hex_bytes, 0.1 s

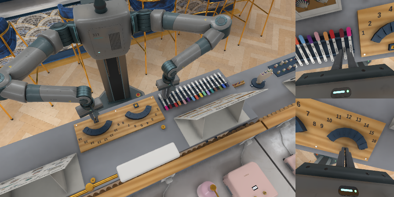R -294 1026 503, 0 100 0, -86 0 -51, 4. L 120 1039 676, 0 100 0, -93 0 -37, 17. Base. Camera 1067, 1 85 53, 100 -1 0

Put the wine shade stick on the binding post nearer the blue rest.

800800800800800800FFF7FF801813800800800DD7800800800
